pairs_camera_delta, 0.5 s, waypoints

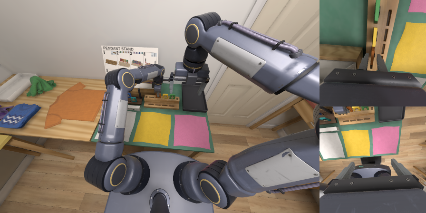R 110 -67 457, 0 57 82, 100 7 -5, 110. L -11 -102 861, 0 57 82, -9 82 -57, 24. Base. Head 5 55. Camera 758, 0 -57 -82

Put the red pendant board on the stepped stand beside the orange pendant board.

R: position x=+0 y=+0 z=+0 rotation rx=+0.1 ry=+0.0 rz=+0.0 | L: position x=-9 y=-22 z=-29 | base forward=+0 left=+0 turn_left=+0.0 | head pan=+0.0 tilt=-0.1
